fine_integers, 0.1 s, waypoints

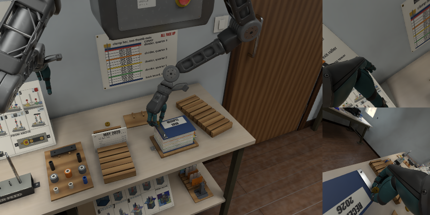R 84 -54 113, 0 0 -100, -44 90 0, 17, tips 16 31 124, 23 62 125, 6 65 126, -10 41 57. L 283 348 295, 0 0 -100, -100 0 0, 96, tips 15 12 123, 21 -106 124, 4 -106 125, -13 -107 122. Base. Camera -777 295 915, 73 -31 -61, -39 -92 0
8392,-5423,11292,-7033,30605,4,1735,1573,3117,12394,2324,6190,12485,632,6513,12560,-1046,4150,5679,28325,34753,29511,22203,-22208,7,9600,1507,1199,12309,2110,-10568,12423,398,-10621,12530,-1254,-10690,12154,0,0,0

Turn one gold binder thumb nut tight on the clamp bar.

8593,-5352,11392,-379,31314,16,281,1548,3797,12195,2334,6005,12384,550,5705,12252,-1043,4130,5682,28416,34743,29531,22220,-22214,-9,9600,1504,1198,12309,2112,-10566,12424,398,-10619,12530,-1256,-10690,12154,18,15,-5
